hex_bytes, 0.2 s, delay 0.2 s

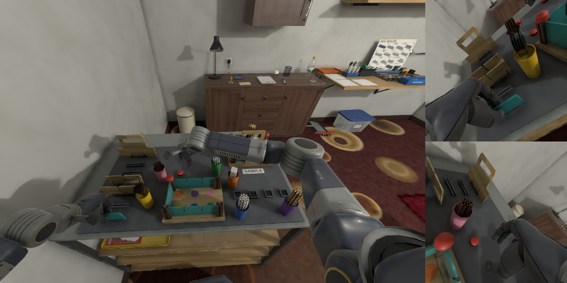R -118 527 449, 1 100 0, -56 1 83, 44, tips 15 17 124, 24 76 125, 6 76 125, -10 41 64, -21 39 57. L -393 578 237, 0 100 0, 5 0 -100, 0, tips 15 -37 124, 24 -52 126, 6 -52 125, -10 -40 63, -21 -40 56. Base. Camera 647, 0 67 74, 100 0 0

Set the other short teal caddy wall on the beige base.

6018DE89D7F37F68E18CD8008008008008008008008008008007F4812800800800800800800800800800FFF8008008008008008008008008008018017E17FE7F27EA800800800
